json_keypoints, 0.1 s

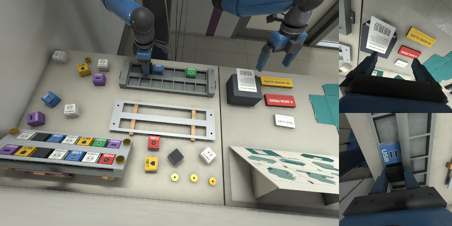R 302 -105 47, 0 0 -100, 97 -26 0, 44. L 458 355 171, 23 8 -97, -1 100 8, 94. Base. Camera 796 -127 644, -39 12 -91, 18 98 6
{"right": {"points": [302.5, -105.3, 166.5, 271.5, -97.1, 46.5, 333.3, -113.4, 46.5]}, "left": {"points": [429.8, 345.2, 287.5, 457.2, 412.0, 176.0, 458.3, 298.4, 166.5]}, "base": [0.0, 0.0, 0.000]}

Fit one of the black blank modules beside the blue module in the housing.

{"right": {"points": [302.4, -105.4, 161.5, 276.9, -98.5, 41.5, 328.1, -112.0, 41.5]}, "left": {"points": [429.7, 345.0, 287.4, 457.3, 412.0, 176.1, 458.3, 298.4, 166.4]}}
